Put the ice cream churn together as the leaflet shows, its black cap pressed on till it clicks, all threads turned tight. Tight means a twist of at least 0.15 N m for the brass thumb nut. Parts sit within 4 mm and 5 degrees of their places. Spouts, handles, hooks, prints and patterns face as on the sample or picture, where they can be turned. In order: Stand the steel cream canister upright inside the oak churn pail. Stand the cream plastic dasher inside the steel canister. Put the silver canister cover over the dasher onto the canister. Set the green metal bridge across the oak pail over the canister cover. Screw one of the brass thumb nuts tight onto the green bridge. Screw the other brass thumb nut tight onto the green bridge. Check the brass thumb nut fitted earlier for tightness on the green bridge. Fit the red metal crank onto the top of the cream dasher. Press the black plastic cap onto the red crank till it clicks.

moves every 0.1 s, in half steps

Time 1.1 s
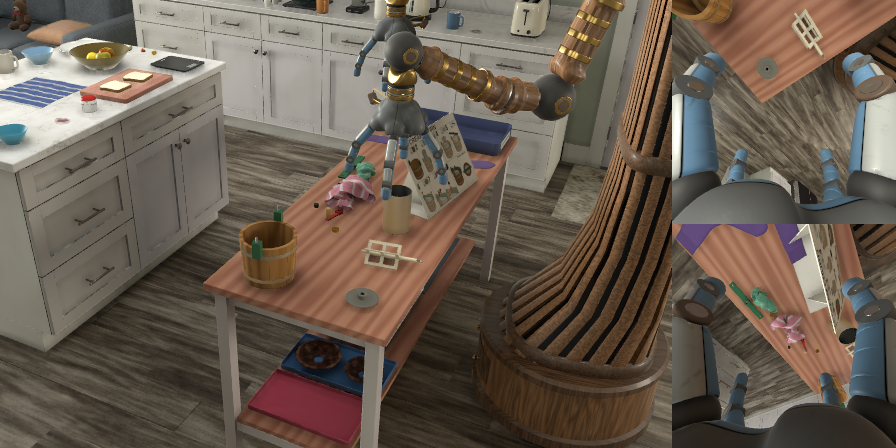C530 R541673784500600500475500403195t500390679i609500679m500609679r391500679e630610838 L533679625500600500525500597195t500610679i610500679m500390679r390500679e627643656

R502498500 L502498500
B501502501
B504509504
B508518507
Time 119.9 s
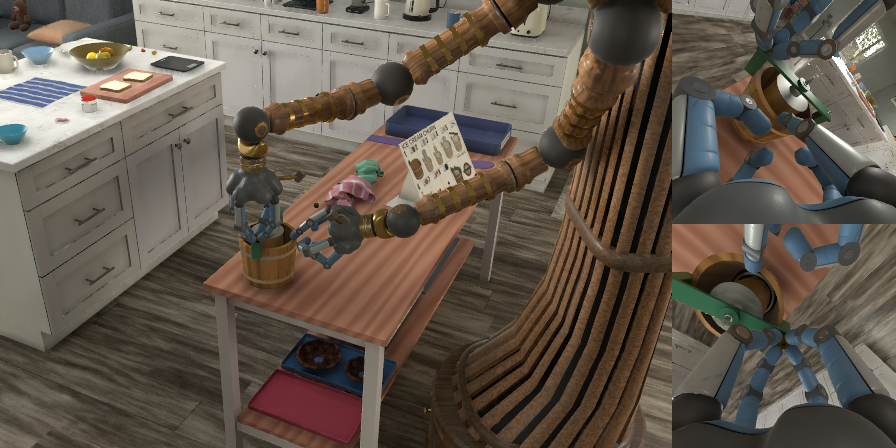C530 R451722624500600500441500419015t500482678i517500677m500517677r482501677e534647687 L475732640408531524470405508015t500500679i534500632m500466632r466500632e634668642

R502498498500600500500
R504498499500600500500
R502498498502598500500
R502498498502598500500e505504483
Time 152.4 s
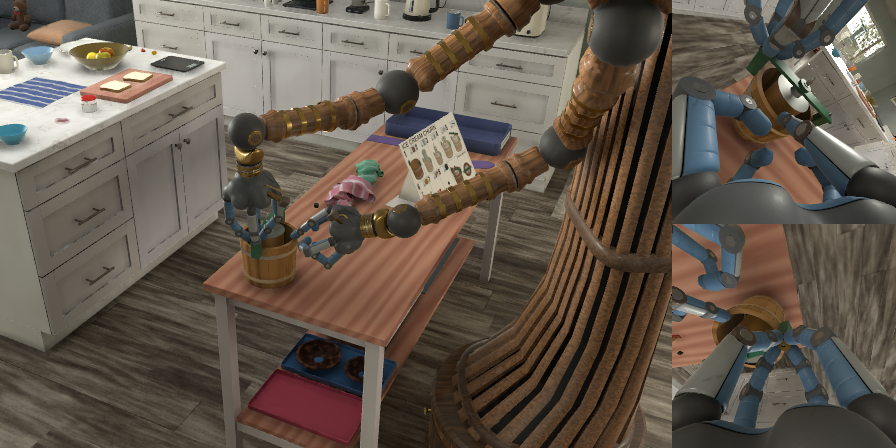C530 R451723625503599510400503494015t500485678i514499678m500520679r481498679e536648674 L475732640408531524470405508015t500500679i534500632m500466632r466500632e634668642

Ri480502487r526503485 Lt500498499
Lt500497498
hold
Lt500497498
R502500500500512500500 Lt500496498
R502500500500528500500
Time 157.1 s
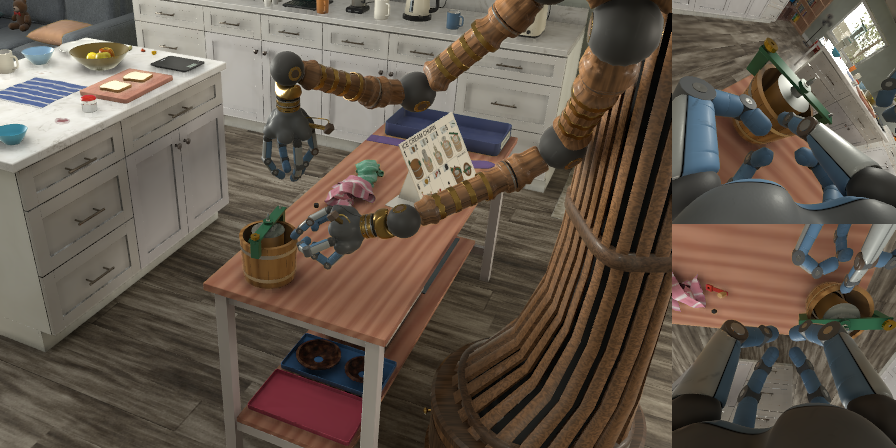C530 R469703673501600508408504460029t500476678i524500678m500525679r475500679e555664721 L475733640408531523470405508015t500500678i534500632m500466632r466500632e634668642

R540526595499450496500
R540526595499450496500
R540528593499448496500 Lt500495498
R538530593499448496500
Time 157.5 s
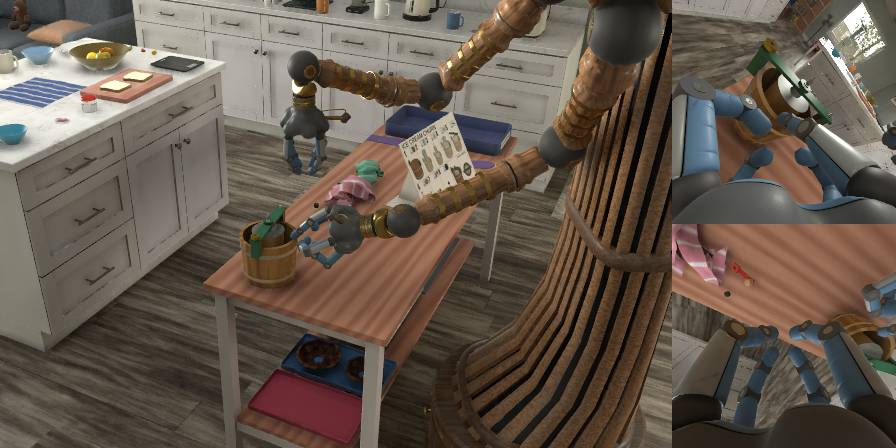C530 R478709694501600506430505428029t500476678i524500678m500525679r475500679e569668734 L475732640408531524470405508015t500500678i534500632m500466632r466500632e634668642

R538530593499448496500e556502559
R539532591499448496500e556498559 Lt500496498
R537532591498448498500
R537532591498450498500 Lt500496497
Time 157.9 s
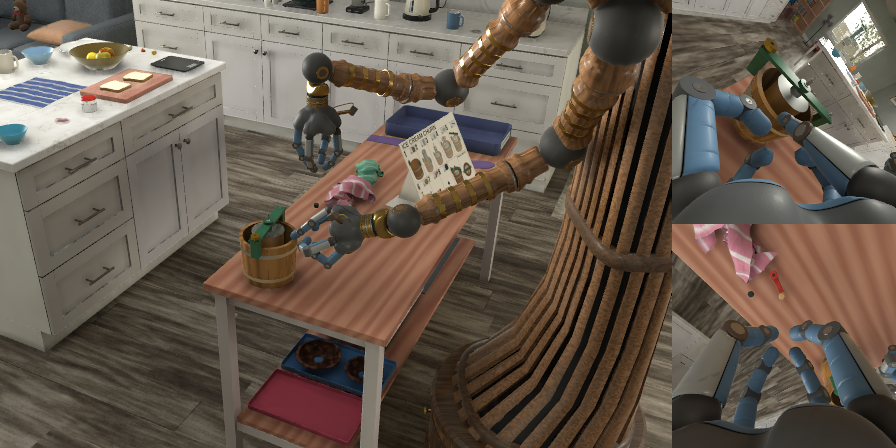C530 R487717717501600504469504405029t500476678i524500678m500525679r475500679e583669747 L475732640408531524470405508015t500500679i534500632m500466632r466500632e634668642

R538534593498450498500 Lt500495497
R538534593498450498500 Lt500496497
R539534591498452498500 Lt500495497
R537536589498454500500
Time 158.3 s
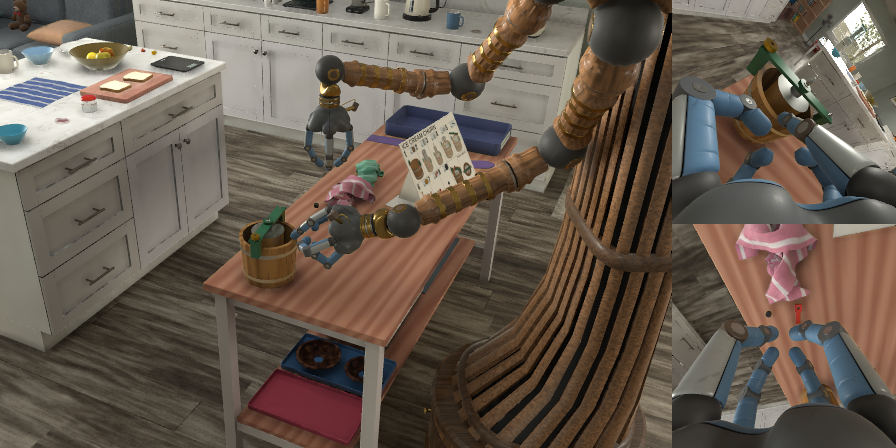C530 R495725738501600503507503400029t500476678i524500678m500525679r475500679e596667757 L475732640408531524470405508015t500500679i534500632m500466632r466500632e633668642

R537536589498456500500
R537538591498456500500e544474543
R537538591498458500500e542472543
R537538589500462500500
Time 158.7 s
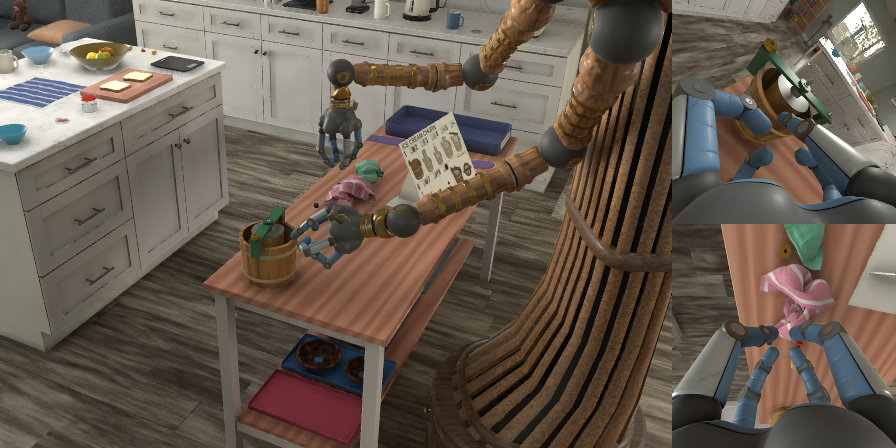C530 R502733756500600501536501407029t500476678i524500678m500525679r475500679e606662766 L475732640408531524470405508015t500500679i534500632m500466632r466500632e633668641

R537538589500464500500
R537538589498466500500
R534536582500470502500
R528530567500476502500 Lt500496497
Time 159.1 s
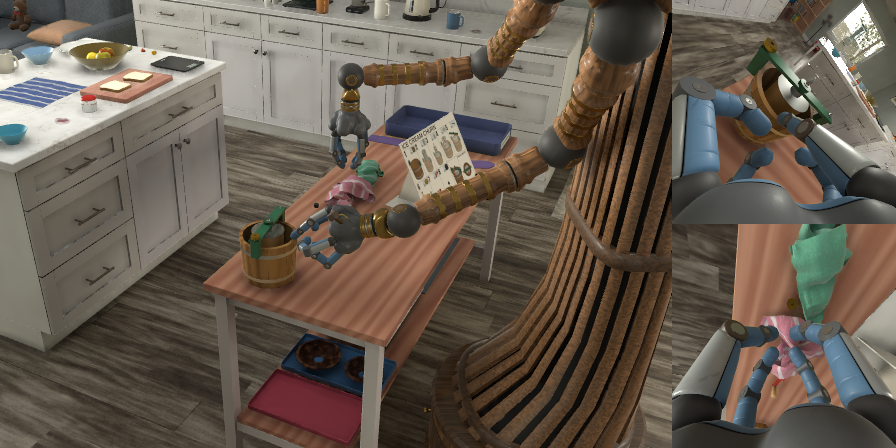C530 R510744777500600500562500421029t500476678i524500678m500525679r475500679e613658772 L475732640408531524470405508015t500500679i534500632m500466632r466500632e633668642

R523522550500484500500
R513514530500490500500
R508506515 Lt500495497
R505500505502498500500 Lt500494497
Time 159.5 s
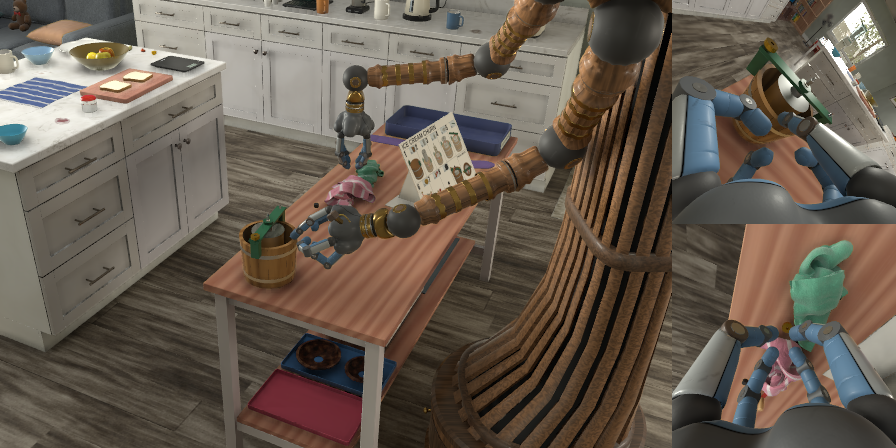C530 R513748785500600499568499427029t500476678i524500678m500525679r475500679e615657774 L475733640408531523470405508015t500500678i534500632m500466632r466500632e633668641

hold
hold
Lt500495497
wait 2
R498496498
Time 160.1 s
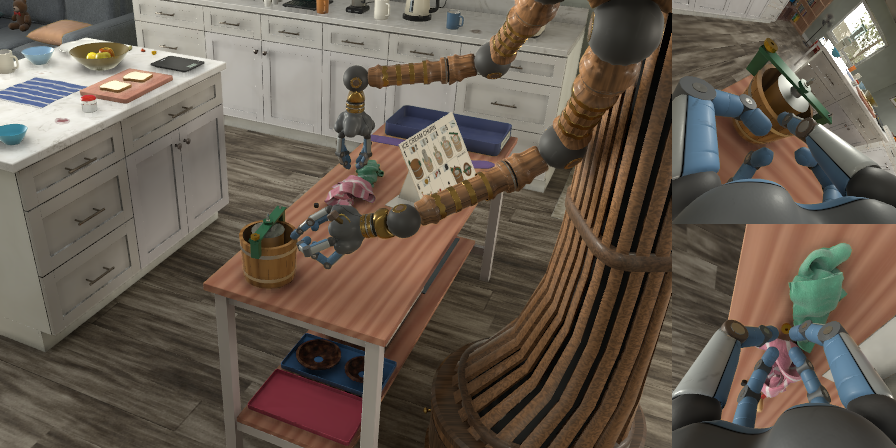C530 R513748786500600500569500427029t500476678i524500678m500525679r475500679e615657774 L475732640408531523470405508015t500500678i534500632m500466632r466500632e633668642

hold
hold
hold
R505510497500498502500t500504500i496500500m500495500r505500500
R505522495500496502500t500510500i490500500m500490500r511500500
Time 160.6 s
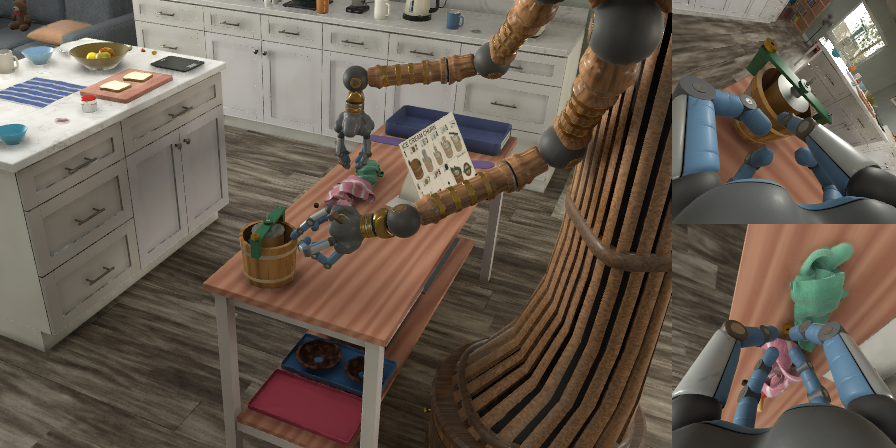C530 R513748785500600500569500428028t500476679i524500679m500524679r476500679e615657773 L475732640408531523470405508015t500500678i534500632m500466632r466500632e633668642

R507528493500496500500i491500500m500491500r509500500
R505528493500496500500t500503499i495500498m500495498r506500497
R505528493t500501500i498500500m500498500r503500499 Lt500495498
R507528495500498500500t500501500i499500499m500498499r502500499
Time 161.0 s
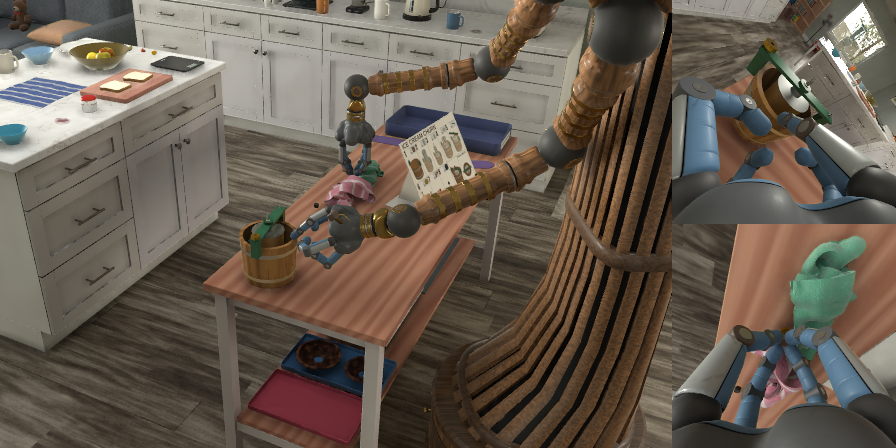C530 R514755784500600500571500429012t500484678i515500678m500516678r485500678e615659772 L475732640408531523470405508015t500500679i534500632m500466632r466500632e633668642

R505520497t500504499i495500498m500494498r506500498
R502514498t500501500i499500500m500499500r501500500 Lt500497498
R500510498m500499500 Lt500494496
R501508496t500503498i497500498m500496498r503500498 Lt500495496
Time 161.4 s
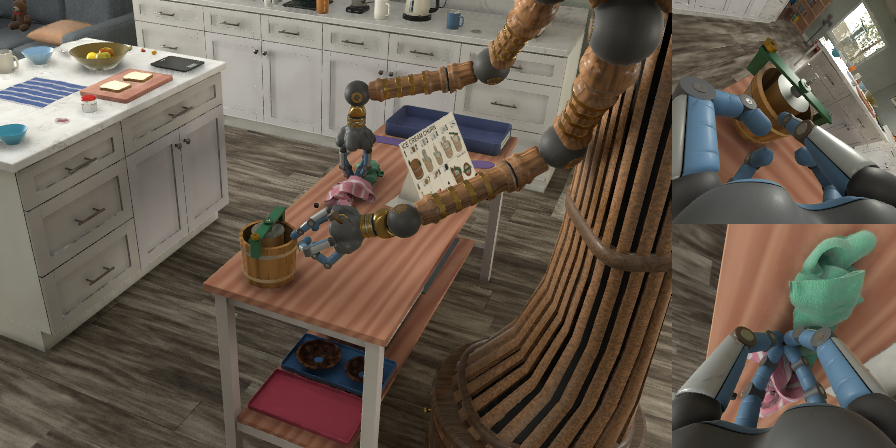C530 R515760784500600499571500430008t500486678i514500678m500514678r487500678e614660770 L475732640408531523470405508015t500500679i534500632m500466632r466500632e633668642

Rt500500501i501500501m500501501r498500501 Lt500496497
R502500498t500502499i497500499m500497499r503500499
Rt500504498i493500497m500494497r507500497
Rt500506497i491500495m500491495r510500495 Lt500495497
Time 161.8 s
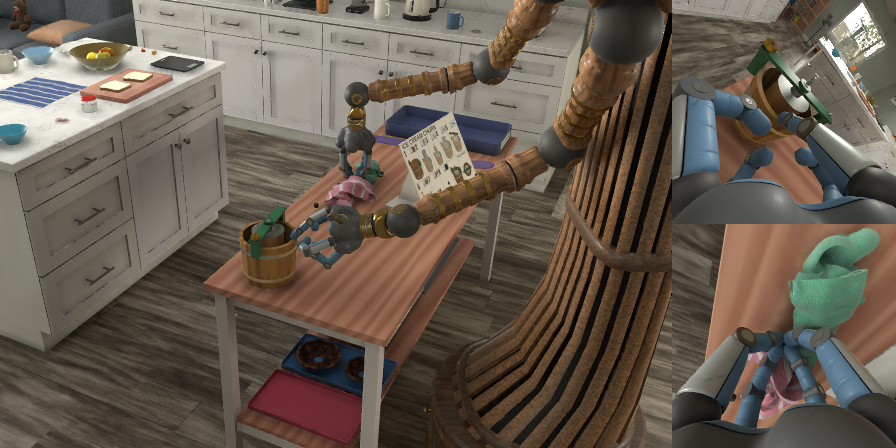C530 R515760784500600500571500430005t500487678i513500677m500512678r488500678e614660770 L475733640408531523470405508015t500500679i534500632m500466632r466500632e633668641

Rt500506497i491500495m500491495r510500495
R500500500m500491495
R495500503t500499501i503501501m500503501r497500501
R493500505i499501499m500499499r501500499
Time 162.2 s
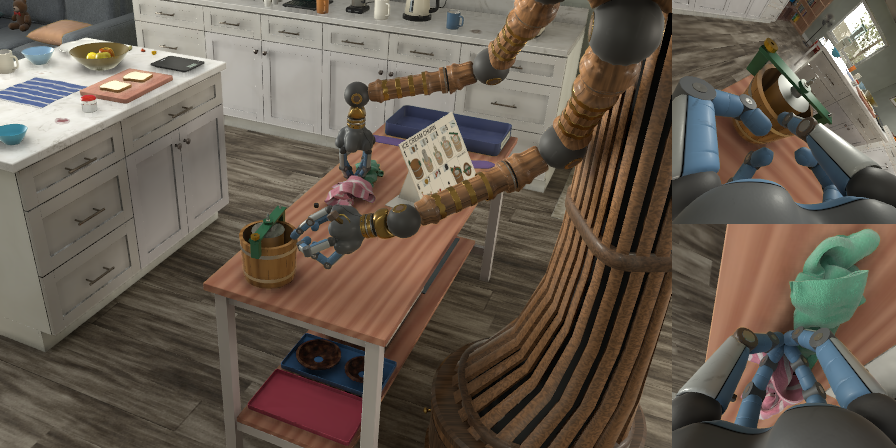C530 R514760784500600500571500430004t500488677i513500677m500512677r488500678e613660770 L475732640408531523470405508015t500500678i534500632m500466632r466500632e633668641

R491500507t500503499i494500497m500494497r506500497
R491500509t500506496i489500494m500489494r511500494 Lt500494497
R491500509i490500495
R493500505 Lt500495498
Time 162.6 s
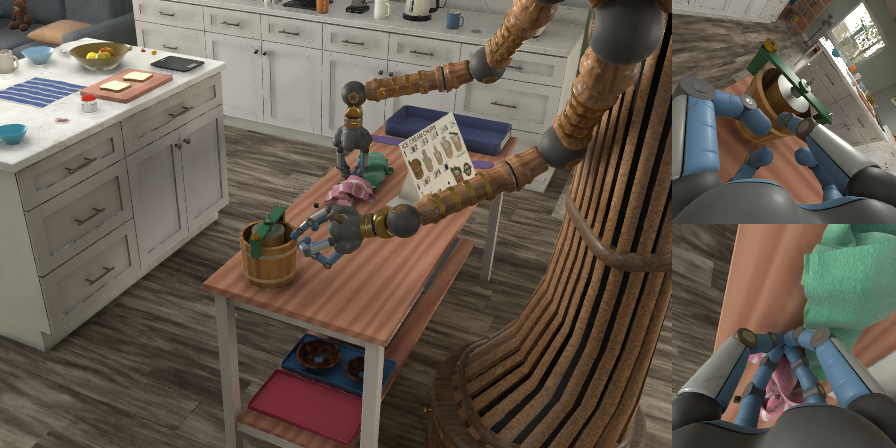C530 R512760786500600499571500430003t500489677i513500677m500512677r488500677e611659771 L475732640408531523470405508015t500500679i534500632m500466632r466500632e633668641

hold
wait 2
Lt500496498
R500500502
R495502505 Lt500497498
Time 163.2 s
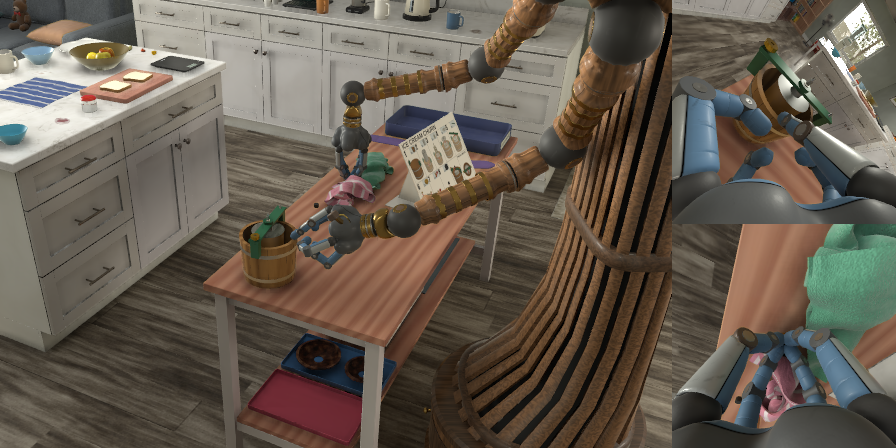C530 R511760787500600499571500430003t500489677i512500677m500512677r488500677e610659771 L475732640408531523470405508015t500500679i534500632m500466632r466500632e633668642

hold
hold
R502498498 L502498498t500495497
hold
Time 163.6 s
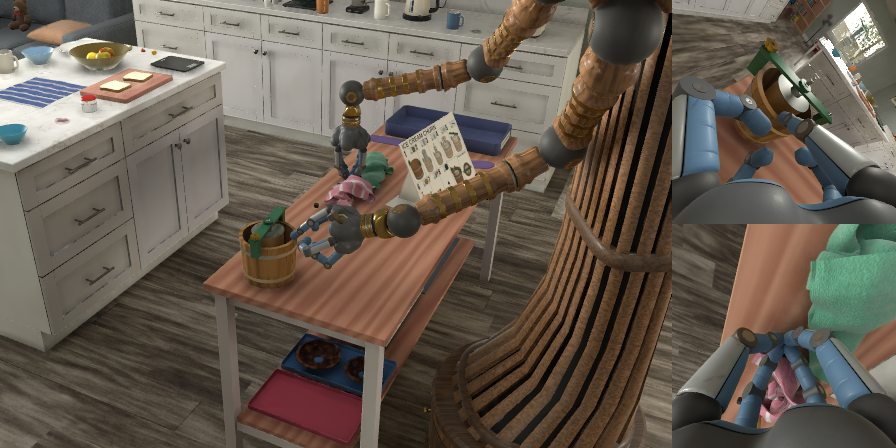C530 R511760787500600499571500430003t500489677i512500677m500512677r488500677e609659771 L475732640408531523470405508015t500500679i534500632m500466632r466500632e633668642

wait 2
L502500498t500496498
hold
Rt500501500i497501499m500497499r504500499 Lt500497498
Rt500500501i498501499m500498499r502500499
R496498501
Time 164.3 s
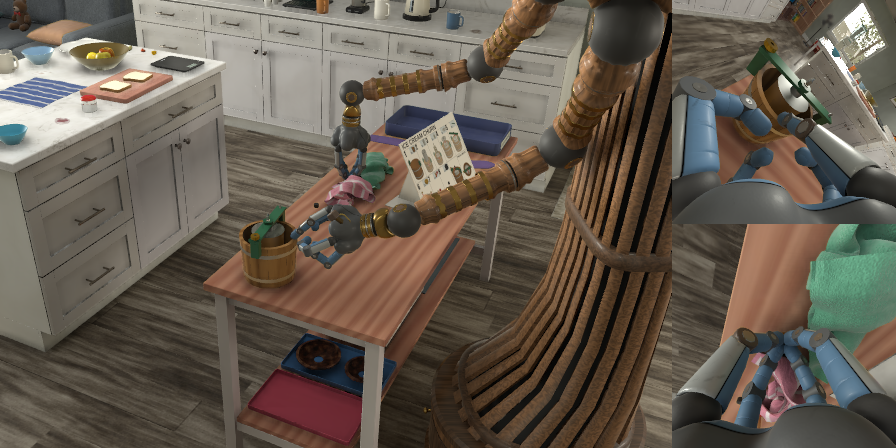C530 R511760787500600500571500430004t500488678i513500678m500512678r488500678e609659771 L475732640408531523470405508015t500500679i534500632m500466632r466500632e633668642

R491500507t500504497i493500496m500493496r507500496
R484502510t500501500i499500500m499500500r501500500
R480500511t500503499i496500498m500495498r505500498
R480500511t500506497i491500495m500491495r509500495
